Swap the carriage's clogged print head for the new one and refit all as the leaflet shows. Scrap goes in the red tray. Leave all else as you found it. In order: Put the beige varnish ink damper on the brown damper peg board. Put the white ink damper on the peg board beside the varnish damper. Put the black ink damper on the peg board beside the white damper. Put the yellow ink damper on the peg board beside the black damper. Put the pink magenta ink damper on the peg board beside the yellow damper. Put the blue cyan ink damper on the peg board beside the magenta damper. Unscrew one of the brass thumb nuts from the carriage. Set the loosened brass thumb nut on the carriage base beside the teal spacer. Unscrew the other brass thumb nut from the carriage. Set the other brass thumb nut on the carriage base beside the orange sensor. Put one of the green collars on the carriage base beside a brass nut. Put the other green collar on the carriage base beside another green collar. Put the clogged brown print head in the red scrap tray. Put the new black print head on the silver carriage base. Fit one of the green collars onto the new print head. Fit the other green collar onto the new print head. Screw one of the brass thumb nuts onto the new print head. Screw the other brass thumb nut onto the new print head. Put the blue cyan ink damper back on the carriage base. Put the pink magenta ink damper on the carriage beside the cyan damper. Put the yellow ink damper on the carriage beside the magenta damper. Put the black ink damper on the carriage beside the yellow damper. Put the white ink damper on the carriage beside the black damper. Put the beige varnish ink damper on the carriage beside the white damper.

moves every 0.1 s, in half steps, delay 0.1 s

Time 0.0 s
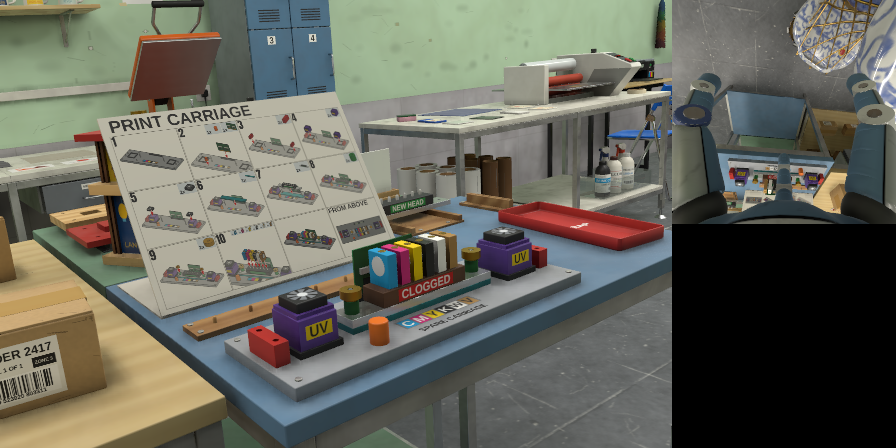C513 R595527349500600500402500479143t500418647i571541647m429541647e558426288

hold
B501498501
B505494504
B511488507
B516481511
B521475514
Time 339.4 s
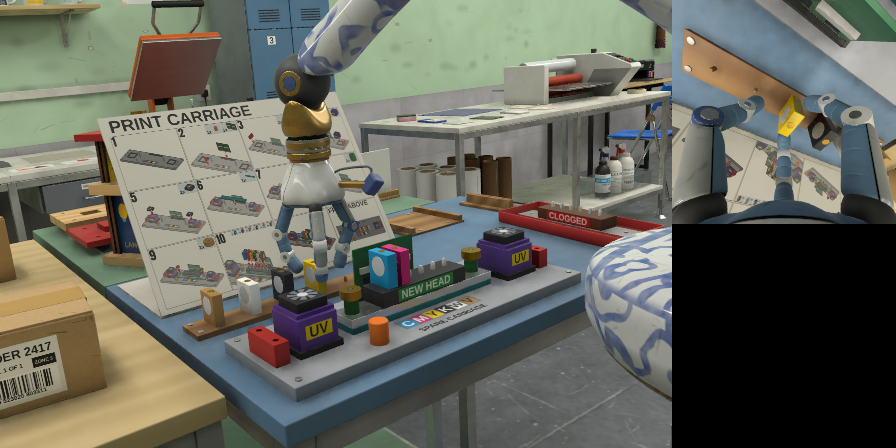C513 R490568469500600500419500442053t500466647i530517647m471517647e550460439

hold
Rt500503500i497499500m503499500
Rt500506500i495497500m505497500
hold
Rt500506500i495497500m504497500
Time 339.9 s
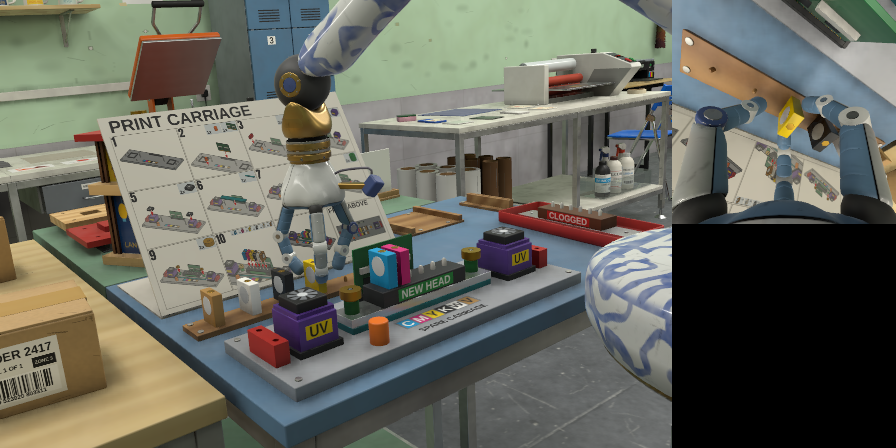C513 R490568469500600500419500442043t500471647i526515647m474515647e550460439

Rt500506500i495497500m505497500
Rt500506500i499500500m501500500
Rt500506500
Rt500506499
Rt500506499
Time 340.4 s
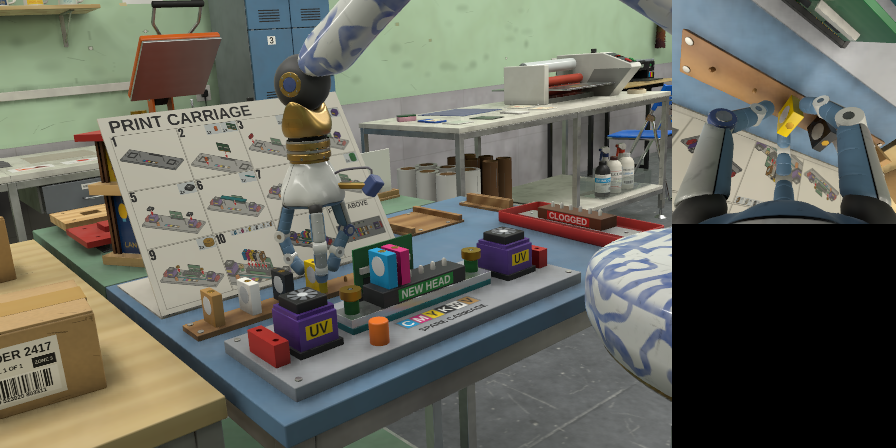C513 R490568469500600500419500442037t500480647i525514647m475514647e550460439

Rt500505500
Rt500504500
Rt500504500
Rt500504500
Rt500504500
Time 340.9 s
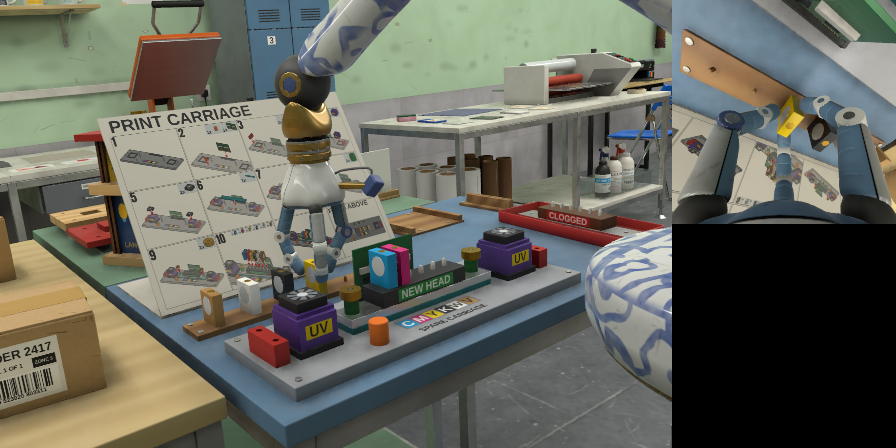C513 R490568469500600500419500442032t500487646i525514647m475514647e550460439

Rt500504500
Rt500504500
Rt500504500
Rt500504500
Rt500503498i493496497m507496497
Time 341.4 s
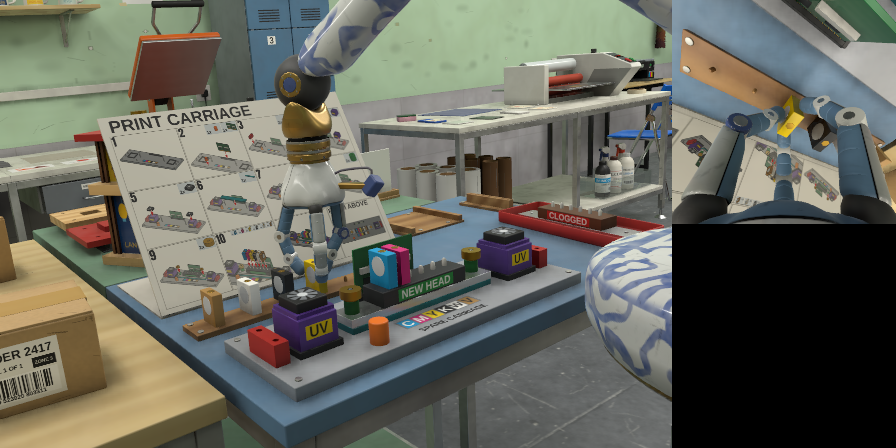C513 R490568469500600500419500442027t500494647i525514647m475514647e550460439

Rt500509494i483491493m516491493
Rt500515490i476486488m524486488
Rt500515490i475487487m525487487
hold
hold
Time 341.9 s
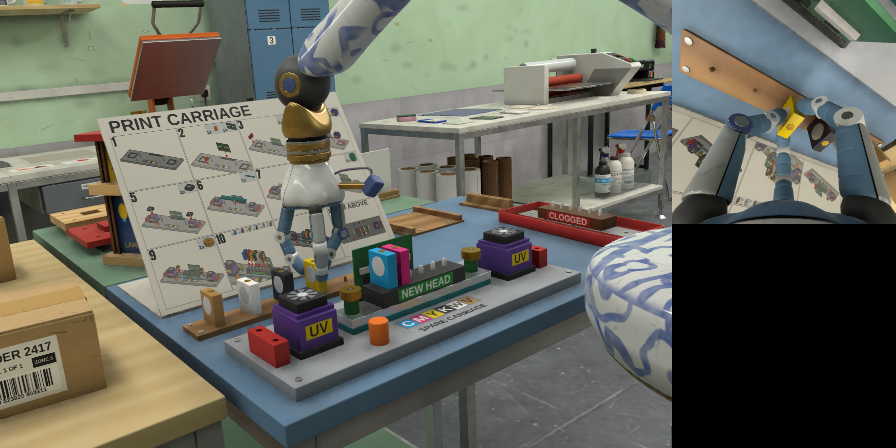C513 R490568469500600500419500442022t500496644i523512646m477512646e550460439

hold
hold
R500488500
R500474500
R502454501
R503434499
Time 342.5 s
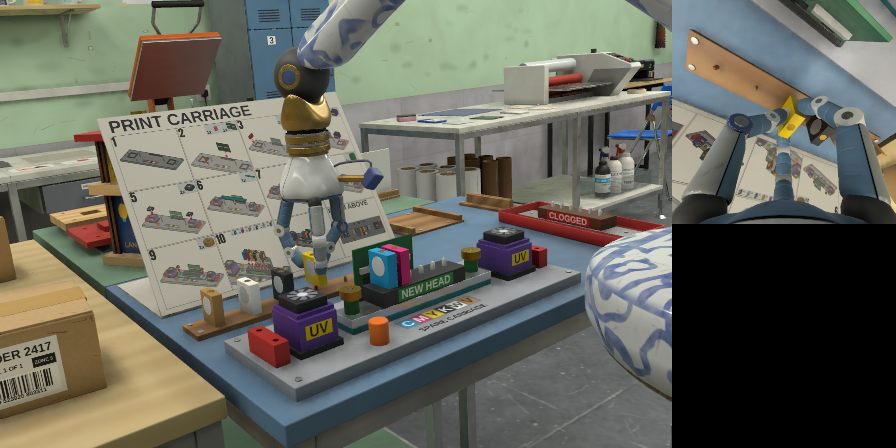C513 R490563469500600500419500442022t500496644i523512646m477512646e551458439

R511412493
R520402486
R542412473
R562434459
R581464445
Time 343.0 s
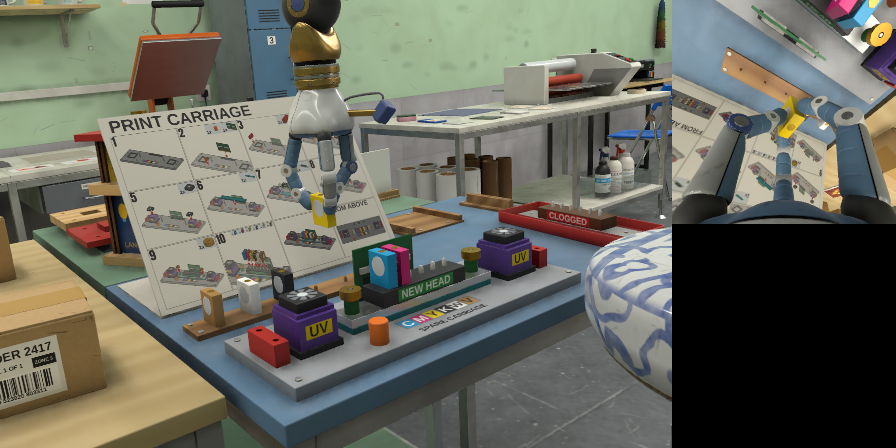C513 R496543465500600501419500442022t500496644i523512646m477512646e560447433

R587488434t500513492
R581500426
R574508423499502497500
R554536437
R533560457
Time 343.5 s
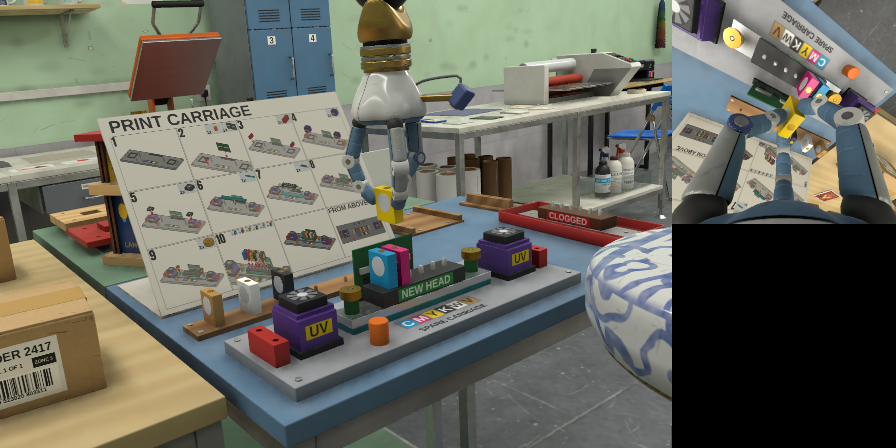C513 R518543446500600501418500443022t500496644i523512646m477512646e578433420

R516558480
R507540494e478510502
R503524499
R500512500
hold
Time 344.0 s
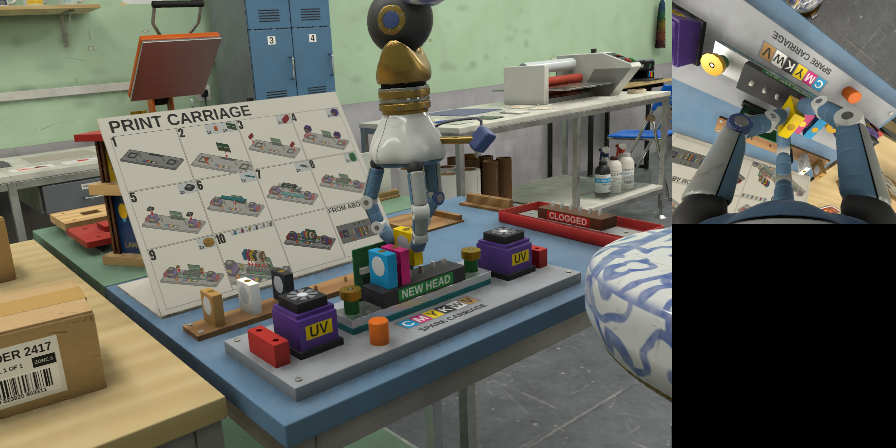C513 R520553443500600500418500443022t500496644i523512646m477512646e574434421

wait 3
Rt500512493i475488487m525489487
R500500500
hold
hold
R500502500499498504500
R500506500495498509500
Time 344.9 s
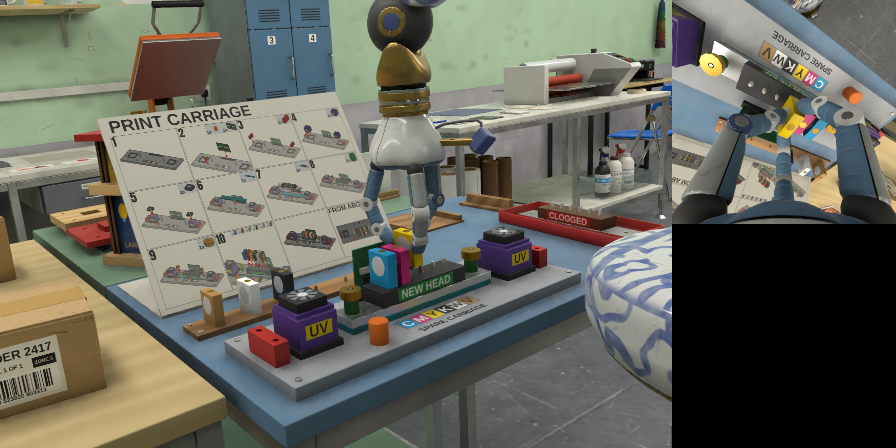C513 R520553443500600500418500443022t500496644i523512646m477512646e574435421

R502508501495498509500
R502510501496498505500
R500512500
R499512502
R500510500i474489487m525488487
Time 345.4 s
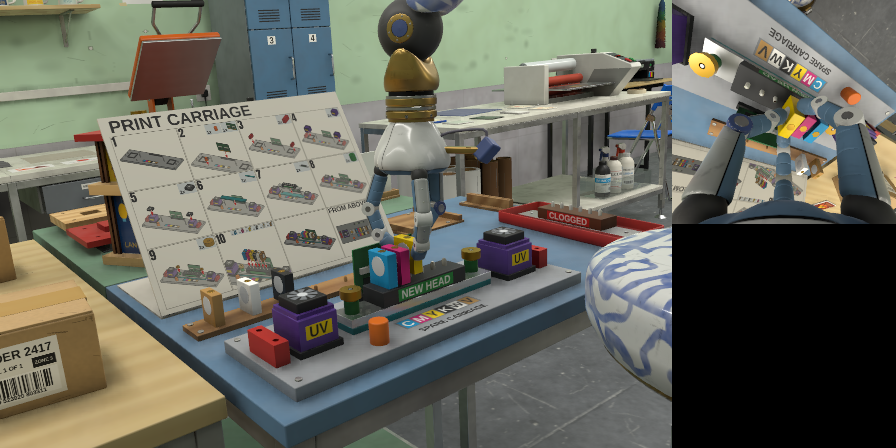C513 R520556443496600497419494441022t500496644i523512646m477512646e574435423

R500510500
R500508500
R500500500
hold
hold
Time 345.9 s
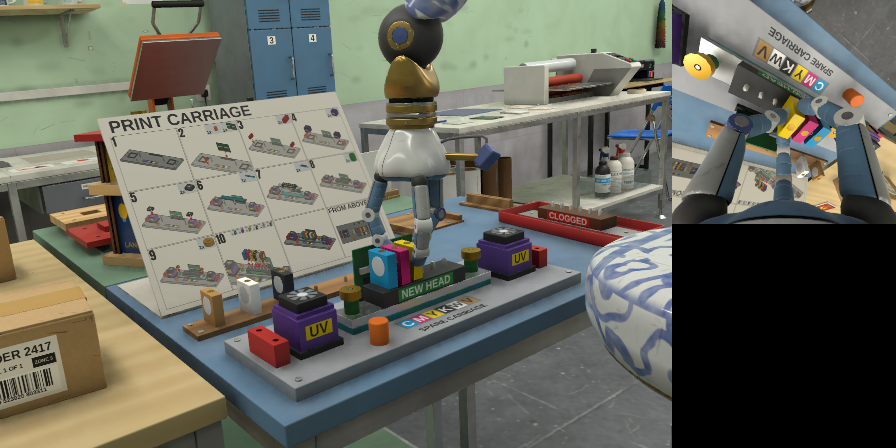C513 R520557443495600497419494441022t500496644i523512646m477512646e573435424

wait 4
R500504500
R500508500
R500512500t500511494m526489487
R500516500
R500520500
R500524500t500514491i476487488m524487488
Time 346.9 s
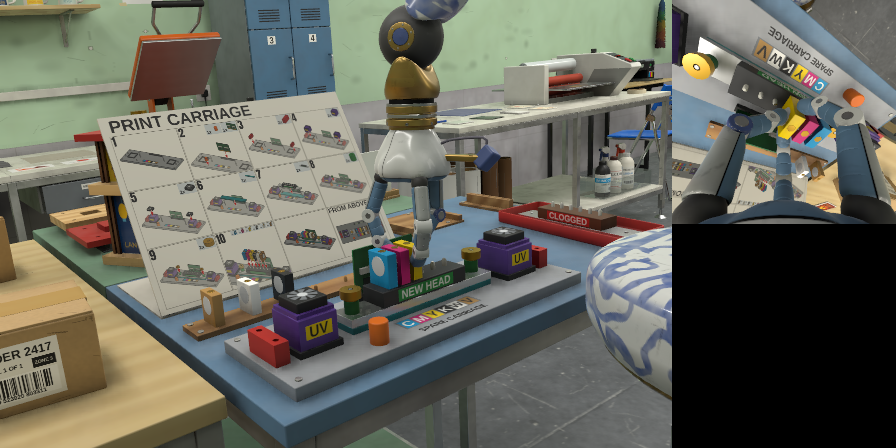C513 R520558443495600497419494441022t500496644i523512646m477512646e573436424

R497500501500500500500
R500500500
hold
hold
hold
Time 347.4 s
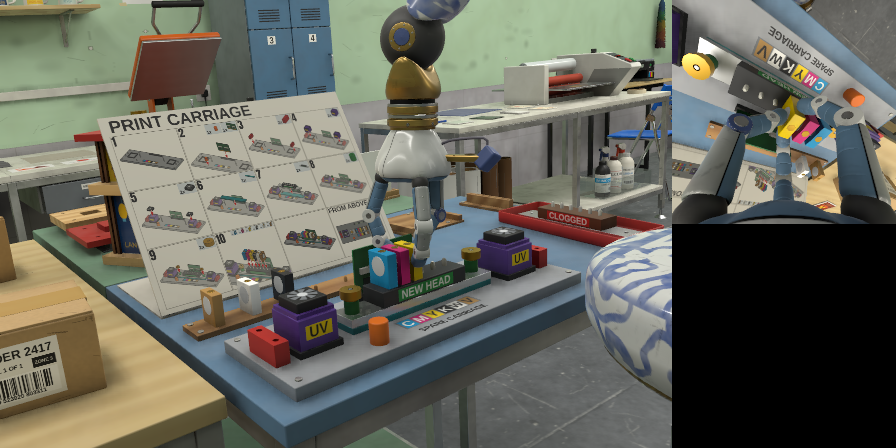C513 R520558443495600497419494441022t500496644i523512646m477512646e574435424

hold
hold
R500500500
R500496500
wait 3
Rt500507496i487494495m513493495
R500498500500502500500t500501500i499500500m501500500
Rt500499500i501500500m499500500
R500498500500500500500t500499500i501501500m499501500
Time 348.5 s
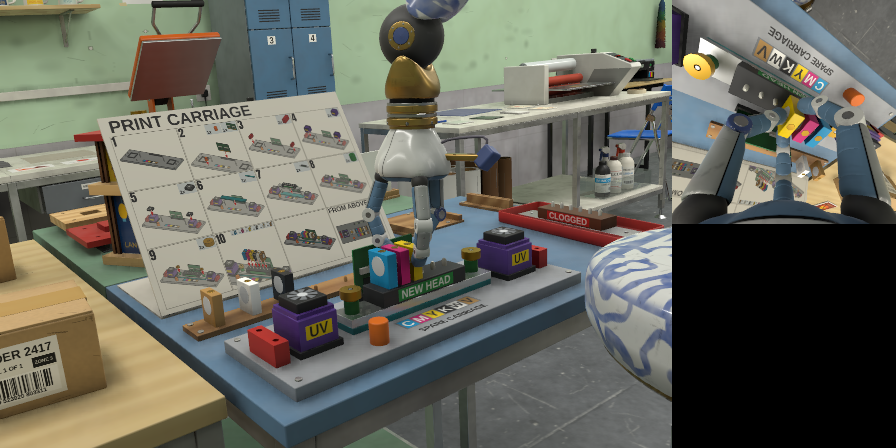C513 R520557443495600497419494442024t500495645i524513646m476513647e574435424

Rt500498499i501501499m499501499
R500498500t500498499i501501499m498501499
R500484500t500486501i507505500m493505500
R500468500t500475502i511508501m489507501
R498452499t500478502i509506501m492506501
R490444505i504503500m497503500
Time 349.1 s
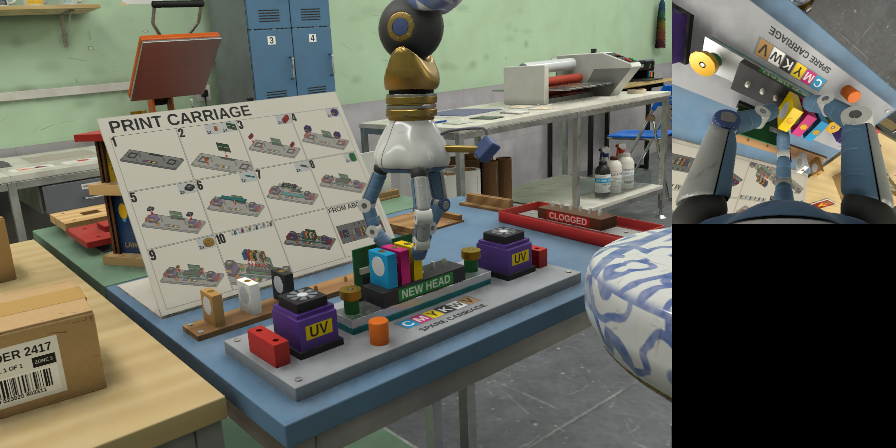C513 R520553443495600497419494442052t500474646i533519647m467518647e577433422

R459454519501498498500t500495500i499500500m501500500
R425470534i497499500m502499500
R408488540501500496500i496498500m503498500
R407496542i496498500m504498500
R405502541503500497500i496498500
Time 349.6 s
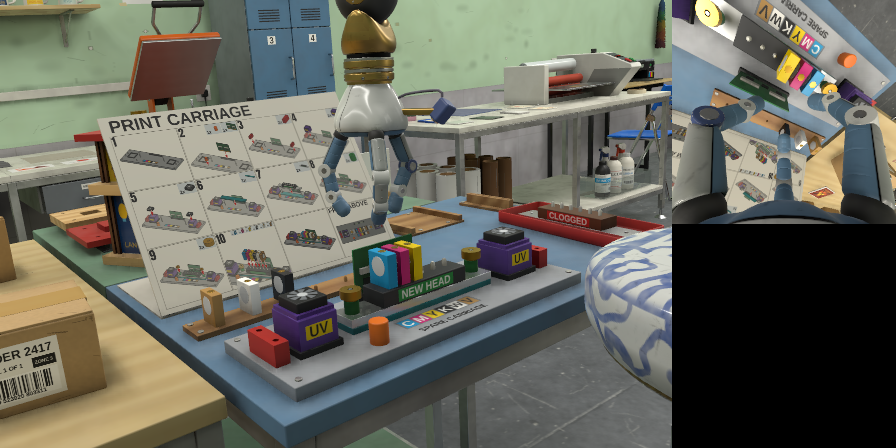C513 R504544450497600497419496441057t500466647i532519647m468519647e567439426

R405508543503500497500
R412526540503500497500i499499500m501499500
R425546536
R446566524503500499500
R469572514
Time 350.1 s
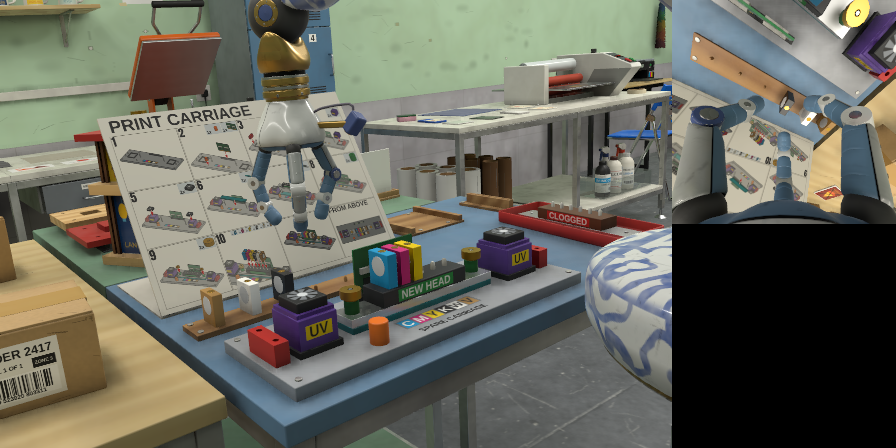C513 R481550461501600499419500441052t500466647i530517647m470517647e549458434

R487558506
R497536503
R500518500
R501510498
hold
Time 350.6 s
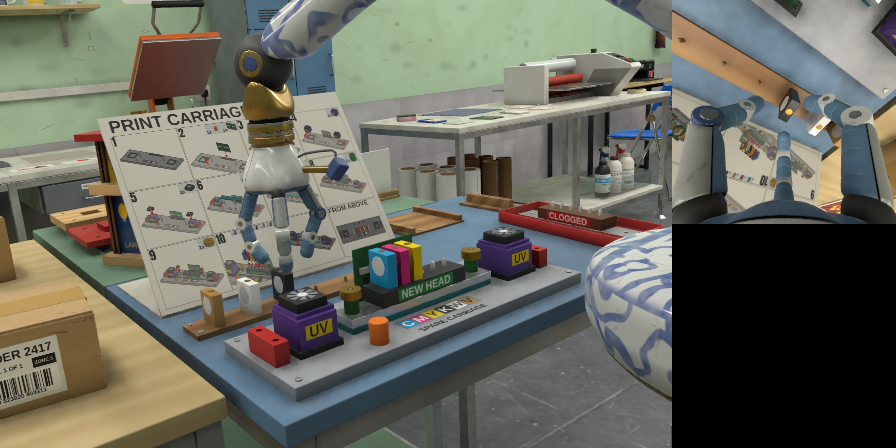C513 R479561462501600500419500441052t500466647i530517647m470517647e545462435

hold
hold
hold
hold
R501514503
R500526504502500501500
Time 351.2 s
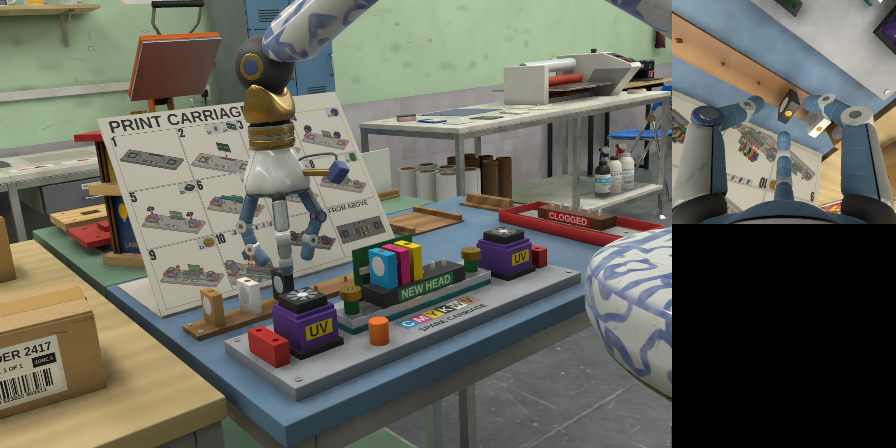C513 R479563462501600500419500441052t500466647i530517647m470517647e545463436

R501528503
R500522500
R500514500
R500508500
hold
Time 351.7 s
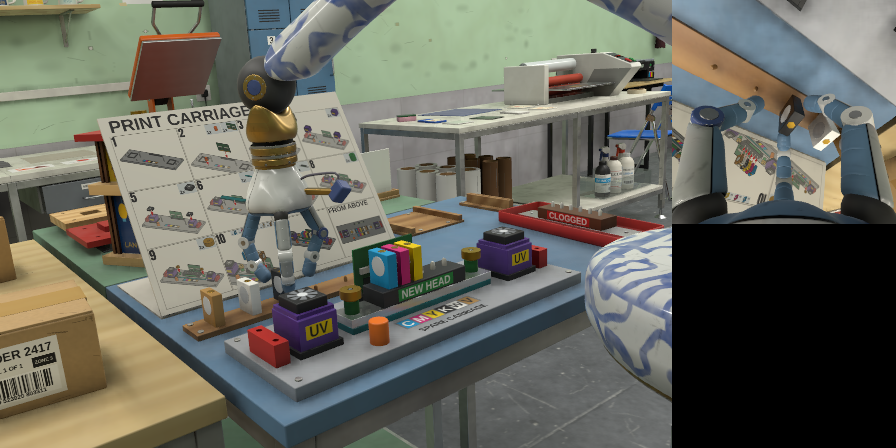C513 R479568462500600501419501441052t500466647i530517647m470517647e544465436

hold
Rt500503500i497499500m502499500
Rt500505500i496498500m504498500
Ri496498500m504498500
Rt500505500i496497500m504498500
Rt500505500i496497500m504498500
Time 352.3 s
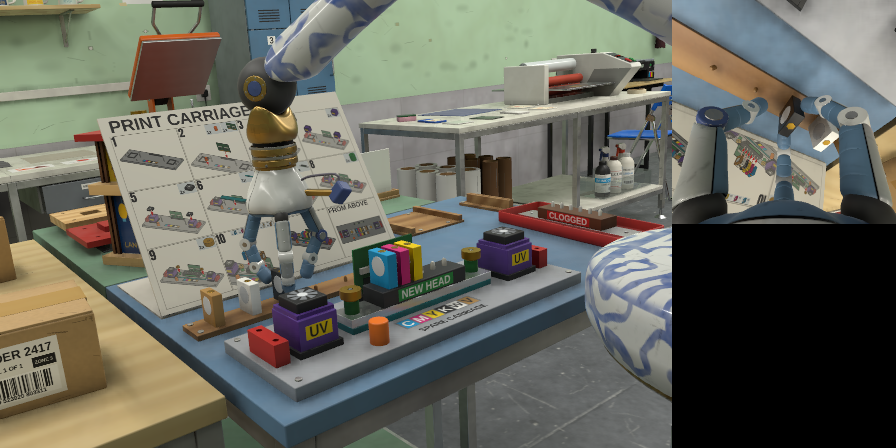C513 R479568462500600501419501441043t500472646i525515647m474515647e544465436

Rt500505500i496498500m504498500
Rt500505500i500501500m500500499
Rt500505500m500501500
Rt500505500
Rt500505500
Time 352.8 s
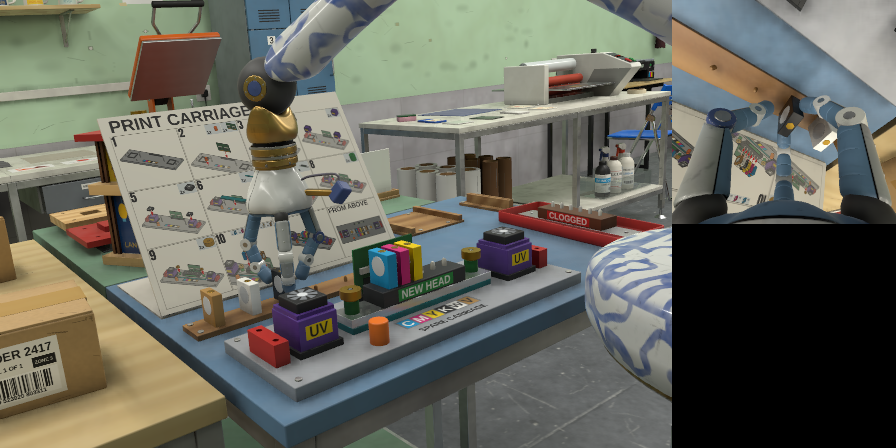C513 R479568462500600501419501441037t500480646i525514647m475515647e544465436

Rt500505500
Rt500505500
Rt500505500
Rt500505500
Rt500505500
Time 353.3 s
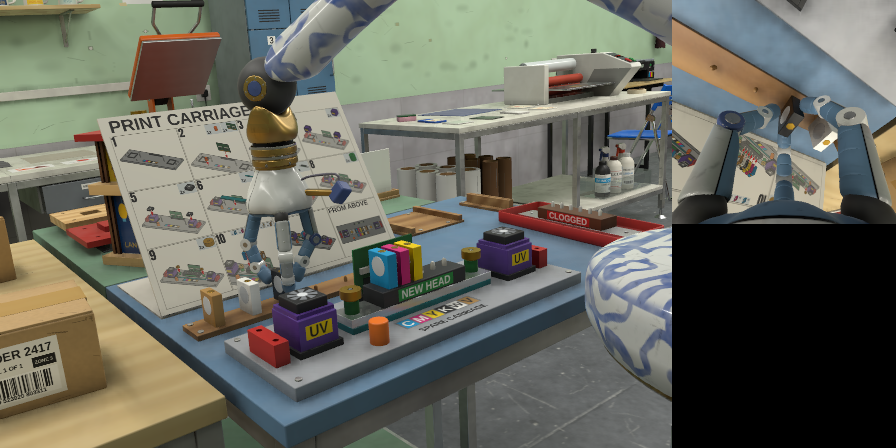C513 R479568462500600501419501441032t500487647i526515647m475515647e544465436

Rt500505500
Rt500505500
Rt500505500
Rt500503498i493496498m507496498
Rt500508494i484491494m515491494
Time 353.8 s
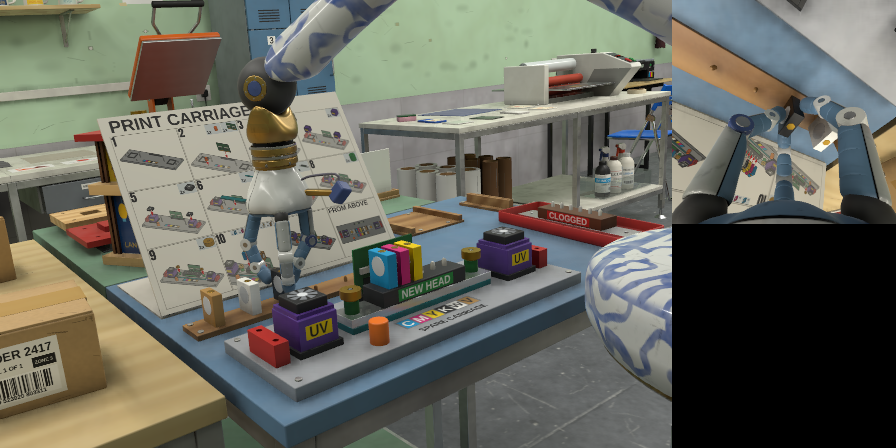C513 R479568462500600501419501441026t500495646i525514647m475515647e544465436

Rt500514490i477487488m523486488
Rt500515489i476487487m524487487
Rt500514491
Ri477488488
hold
Rt500513492
hold
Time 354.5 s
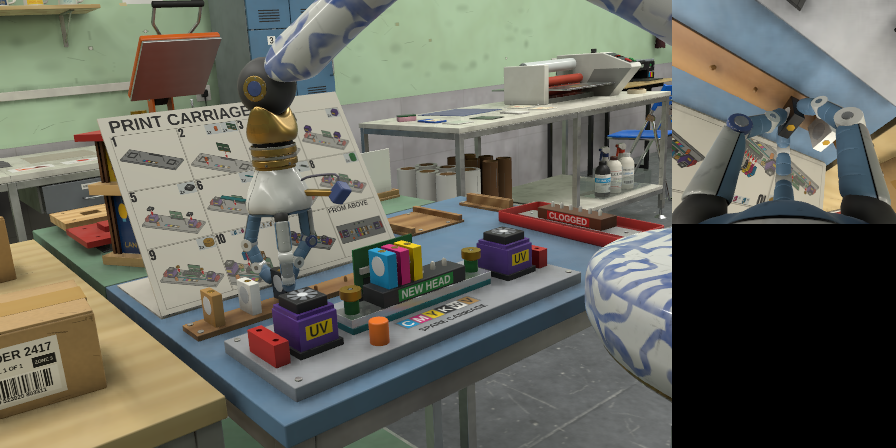C513 R479568462500600501419501441022t500496644i523512646m477512646e544465436

hold
R502488501
R502476501
R502456501
R503436499
R513416499
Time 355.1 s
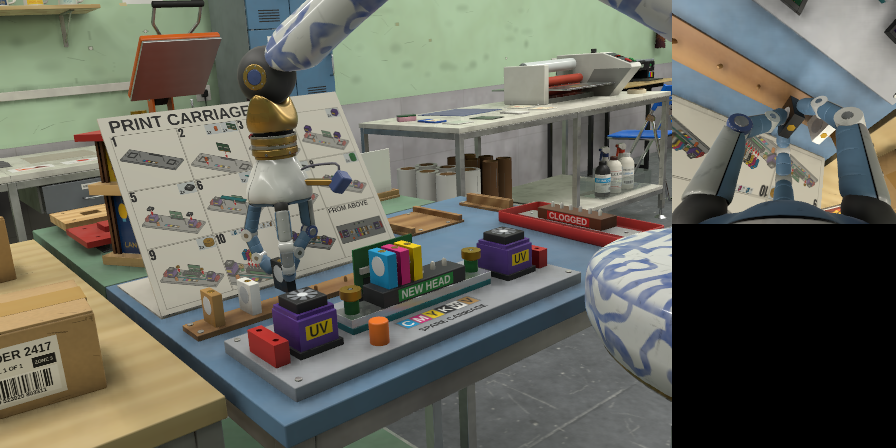C513 R479561462500600501419501441022t500496644i523512646m477512646e547461435

R527404497
R550412498
R574432496498502499500
R594462495
R604486490
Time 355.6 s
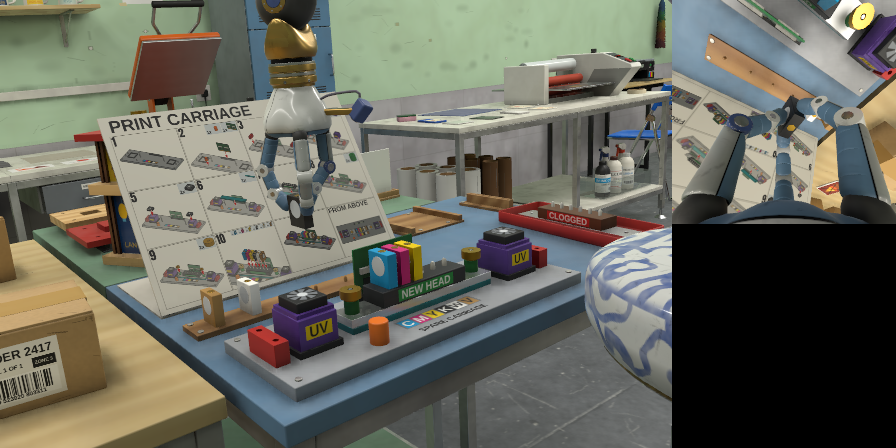C513 R492541461499600500419500442022t500496644i523512646m477512646e562444431

R608498481t500512493m524489488
R605500471
R593502452
R577510437
R553536445
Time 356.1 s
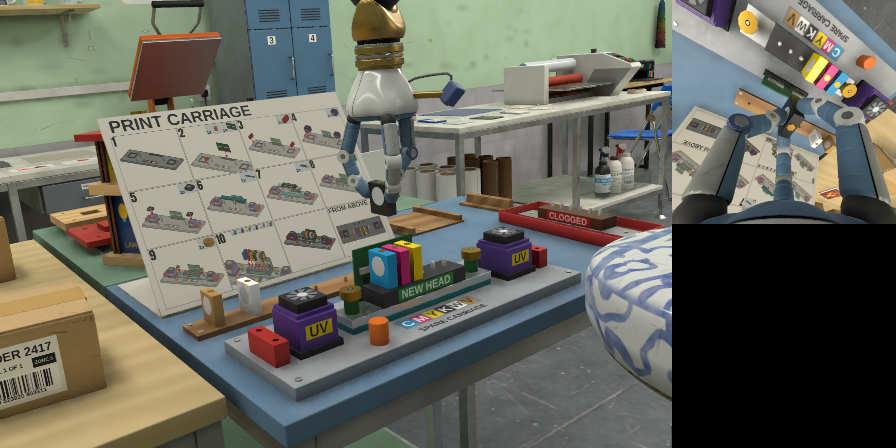C513 R518540453499600500419500442022t500496644i523512646m477513646e580432421

R531560465
R513558483
R504540495500500500500
R501522498
R500510500
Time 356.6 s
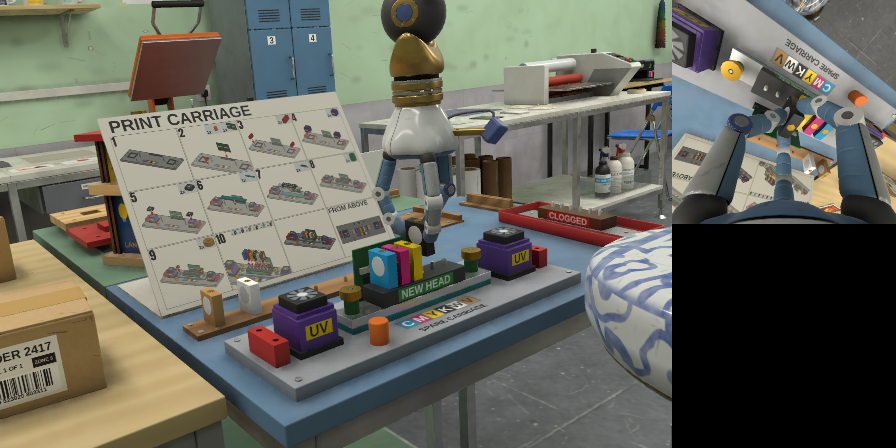C513 R524552446500600500419500442022t500496644i523512646m477513646e577433422

Ri476489487
hold
R500500500
hold
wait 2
R500502500499502502500
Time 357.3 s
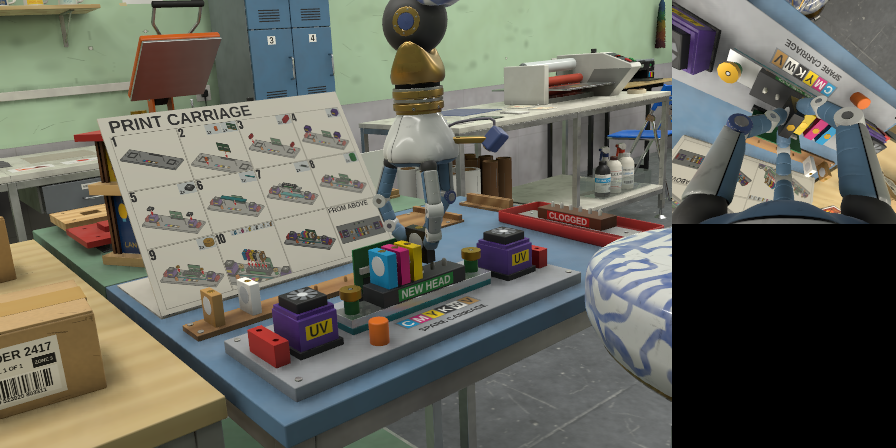C513 R524553446500600500419500442022t500496644i523512646m477513646e577434423

R500506500495504507500t500511493m524488487e501498498
R500508500495504509500
R501510498
R500512500
R500512500
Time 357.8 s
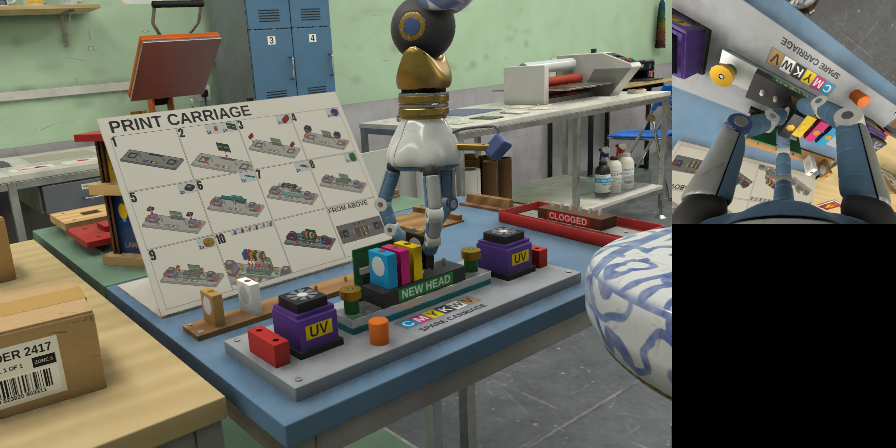C513 R524556446496600498417495444022t500496644i523512646m477512646e576434423

R500510500
R500510500
R500508500
hold
R500500500
Rt500511494
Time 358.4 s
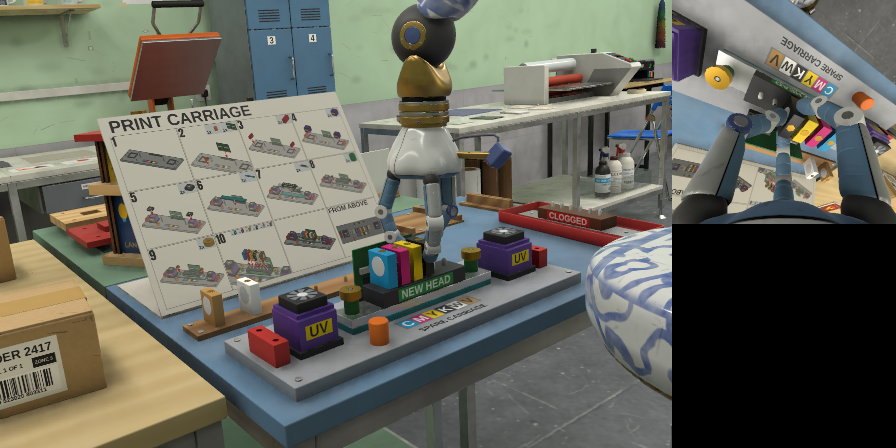C513 R524557446495600498417495444022t500496644i523512645m477512645e575434424

hold
hold
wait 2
R502502501
R502508501
R500512500
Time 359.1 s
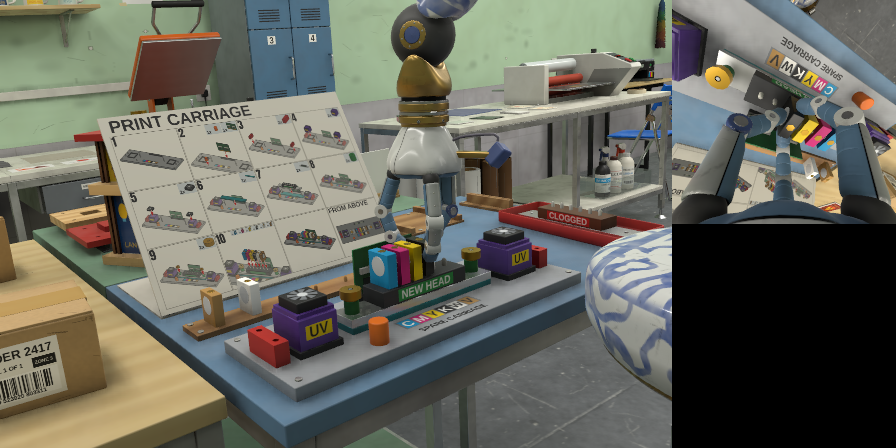C513 R524557446495600498417495444022t500496644i523511645m477512645e575434424

R500516500
R500520500
R500524500t500514491i477488489m523488489
R499500502500500500500
R500500500
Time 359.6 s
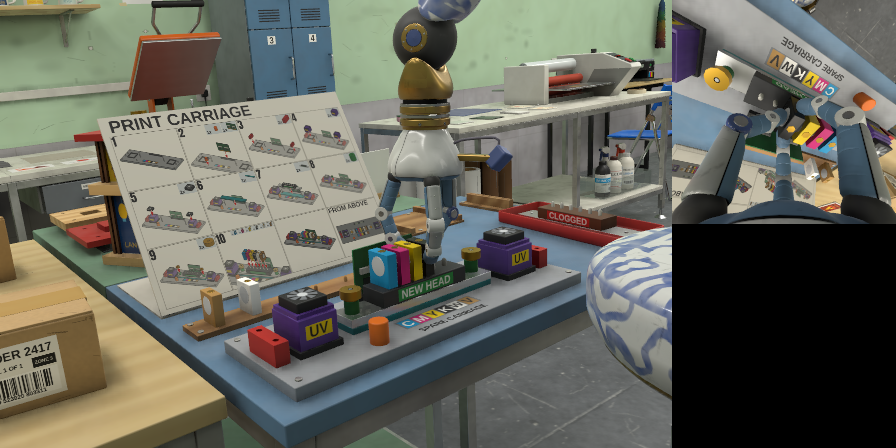C513 R524558446495600498417495444021t500496644i523512645m477512645e575435424

hold
hold
R498502499
hold
R500502500501500498500
R500500500
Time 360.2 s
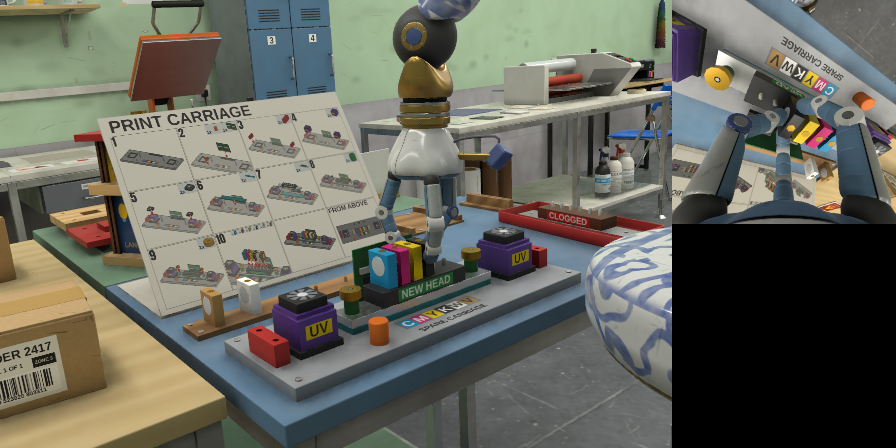C513 R524558446495600498417495444021t500496644i523511645m477512645e575435424

R501498498
hold
R500498500
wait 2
Rt500508496i487493495m513493495
R500498500500502500500t500501500i499499500m501499500
Rt500499500i501500500m499500500
R500500500500500500500t500499499i501501499m499501499
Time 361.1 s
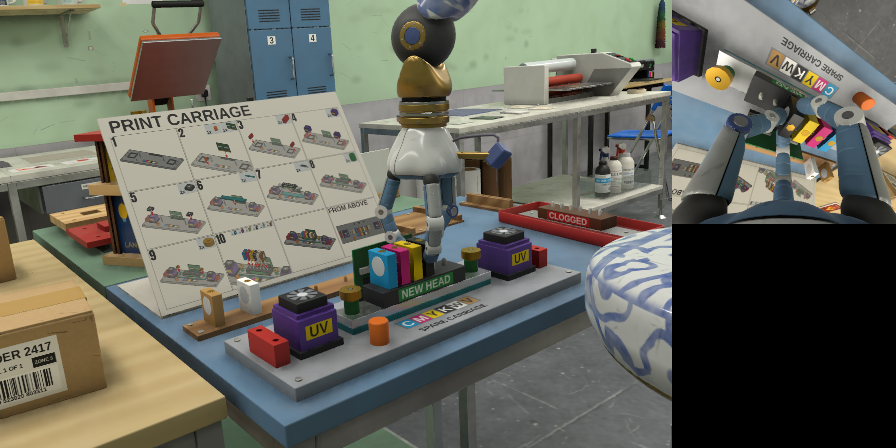C513 R524557446496600498417495444023t500495645i524512646m476512646e575434424

Rt500498499i501501499m499501499
R500498500i501501500m498501500
R500484500t500487501i507505501m493505501
R500468500t500475502i511508501m489508501
R498450499t500478502i509507501m492506501
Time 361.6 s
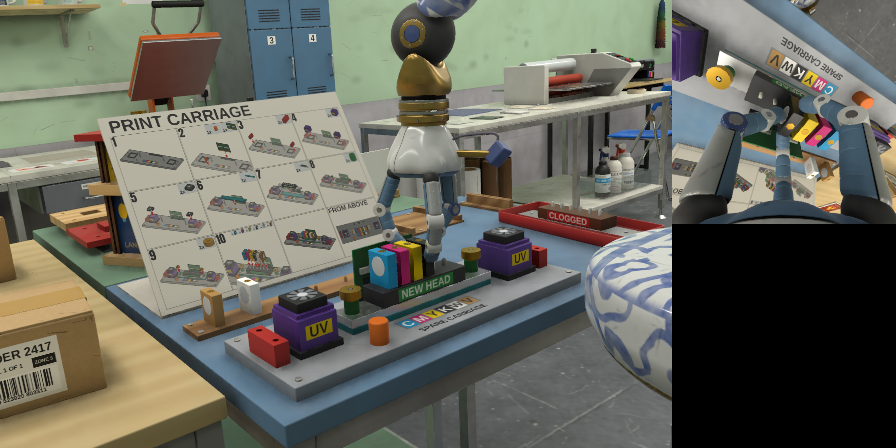C513 R524555446496600498417495444038t500485645i529515646m471516646e577433423

R489440500t500487501i504504500m497503500
R457450507t500495500i500501500m501500500
R420468513501498498500t500498500i497499500m502499500
R400486516i496498500m503498500
R396496514501498498500i496498500m504498500
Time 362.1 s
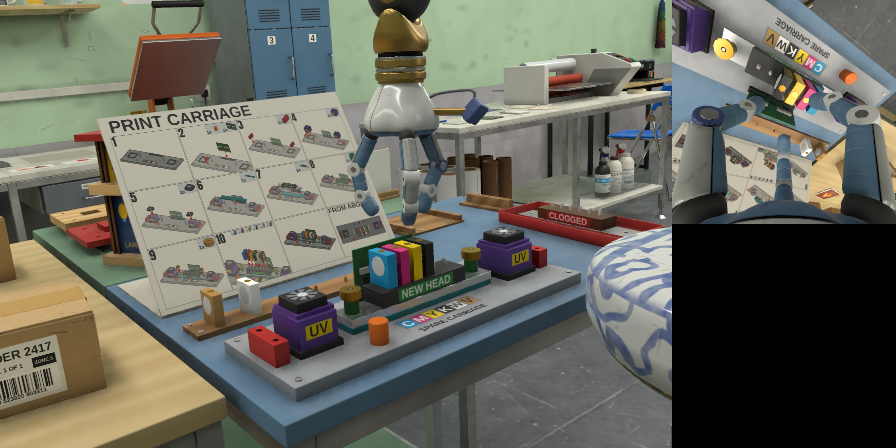C513 R512543448497600498417496444058t500467646i534520647m467519647e573435423

R398500515501498498500i496498500
R398502515
R396504514503498499500m501499500
R398508515
R403524514
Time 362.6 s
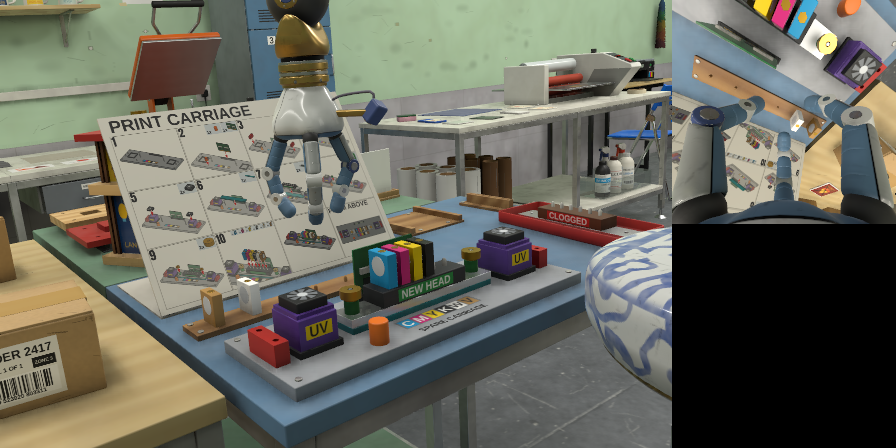C513 R485543452500600499418499442052t500467646i529517647m470517647e553450429

R416544513502498501500
R441564510
R466572504502500501500
R484558503
R496538500
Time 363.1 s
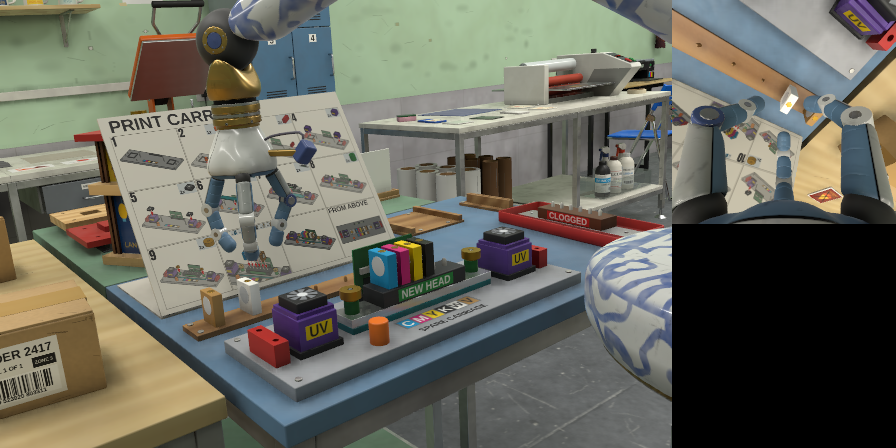C513 R469557454501600500419501442052t500467646i529517647m470517647e540467431

R500520500
R502508501
R500502500
hold
hold
hold
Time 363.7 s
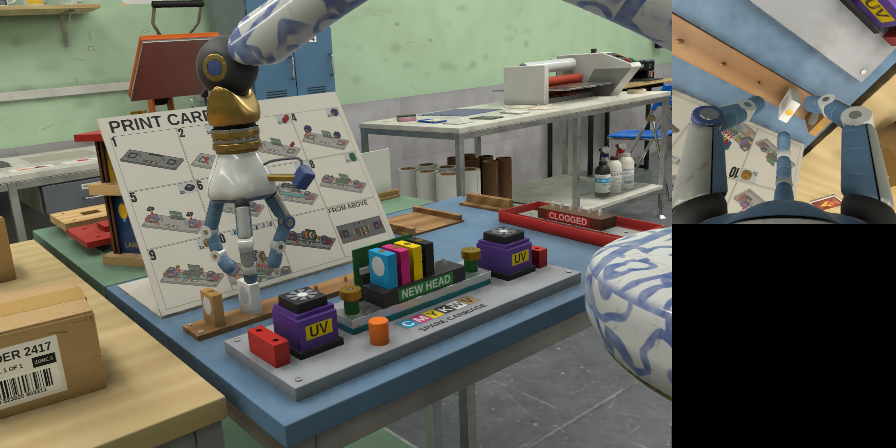C513 R468561454500600500419500442052t500467646i529517647m470517647e540468432

hold
R500514500498498499500
R500528500
R500532500500498500500
R502524501
R502516501
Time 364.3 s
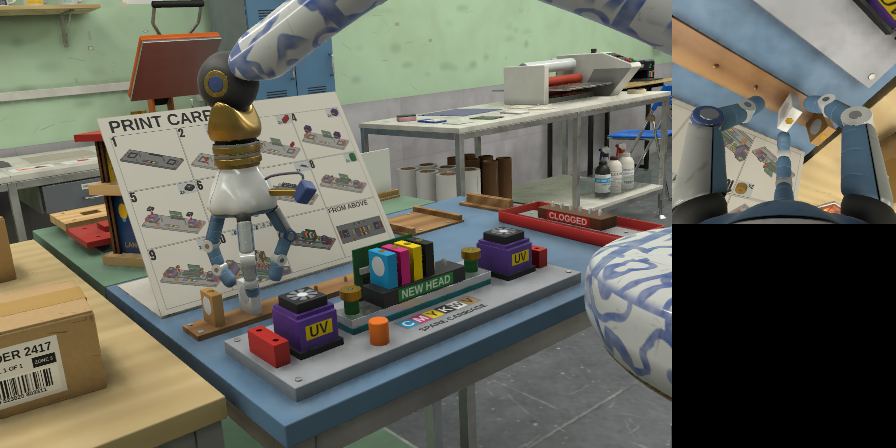C513 R468566454500600500420500441052t500467646i529517647m470517647e539470432

R500510500
R500504500
hold
Rt500502500i498498500m503499500
Rt500504500i496497500m504498500
Rt500504500m504498500
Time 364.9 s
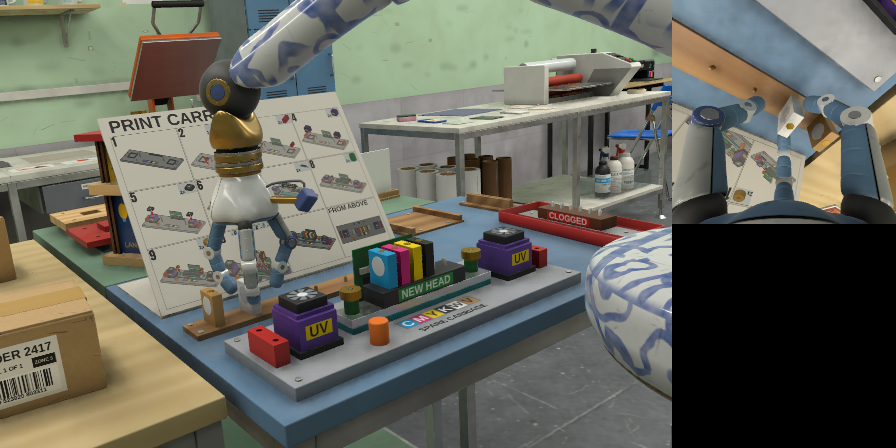C513 R468568454500600500420500441048t500469646i527516647m472516647e538471433

Rt500504500i496498500m504497500
Rt500504500i496498500m504497500
Rt500504500i496498500m504498500
Rt500504500i500501500m500501500
Rt500504500
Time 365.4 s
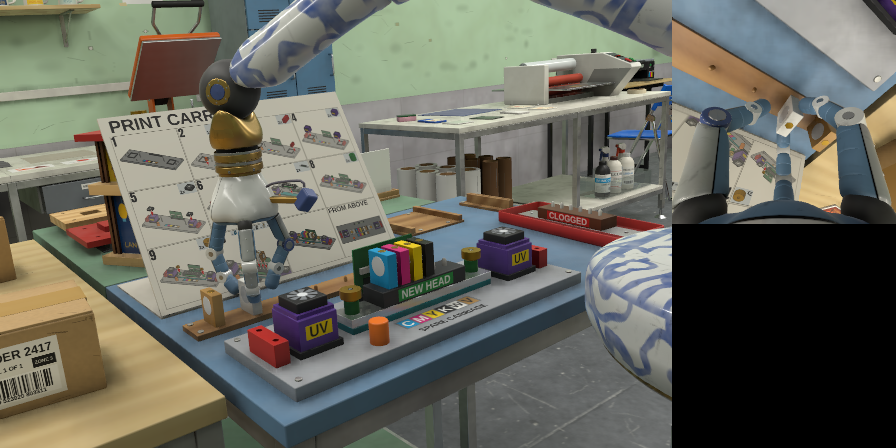C513 R468568454500600500420500441039t500475646i525514647m475514647e538471433

Rt500504500
Rt500504500
Rt500504501
Rt500504501
Rt500505500
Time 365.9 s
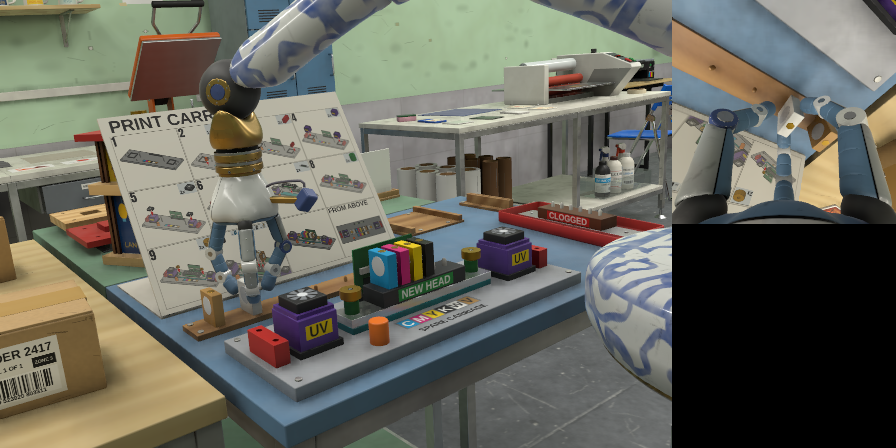C513 R468568454500600500420500441036t500481647i525515647m474515647e538471433

Rt500506500
Rt500506500
Rt500506500
Rt500506500
Rt500506500
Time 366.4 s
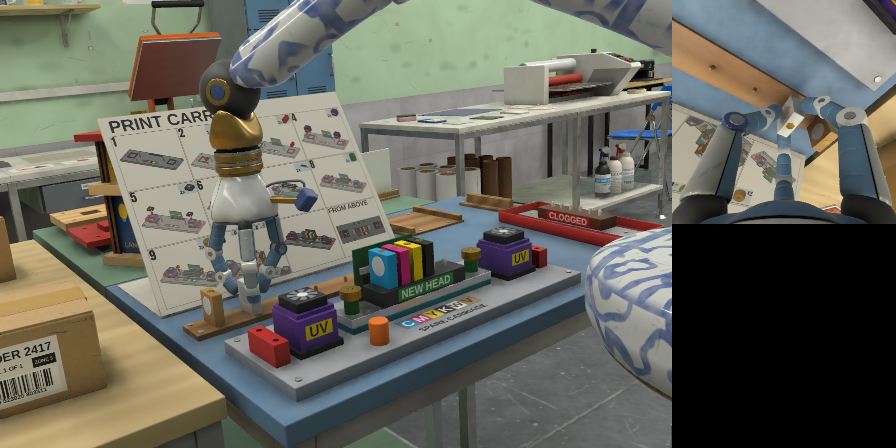C513 R468568454500600500420500441030t500491647i525515647m474515647e538471433

Rt500501499i498499499m502499499
Rt500504497i492495497m509495497
Rt500511493i483490493m517490493
Rt500517489i475486487m525486487
hold
